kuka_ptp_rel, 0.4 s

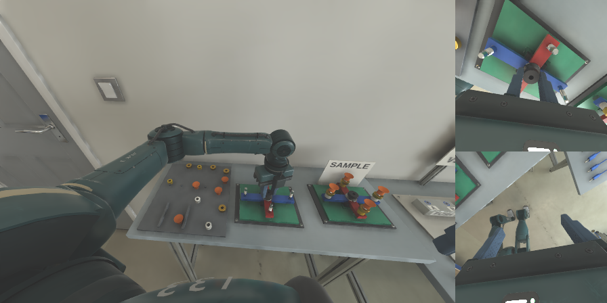R joints 108 71 -83 126 -70 105 -121, 331 -279 258, 0 0 -100, 0 -100 0, 110. L joints 78 20 -85 88 79 -90 108, 474 47 67, 0 0 -100, 65 -76 0, 29. Torso joints 414. Base. Camera 108 36 506, 72 33 -61, 42 -91 0

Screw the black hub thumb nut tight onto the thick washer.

R: PTP_REL {A1 0.10, A2 -0.07, A3 0.05, A4 -0.11, A5 0.11, A6 0.12, A7 0.00}
L: PTP_REL {A1 1.72, A2 -0.12, A3 -2.16, A4 -0.31, A5 1.70, A6 1.44, A7 -50.85}
L: GRIP(0.3)
SET_torso({t1 -1.0})
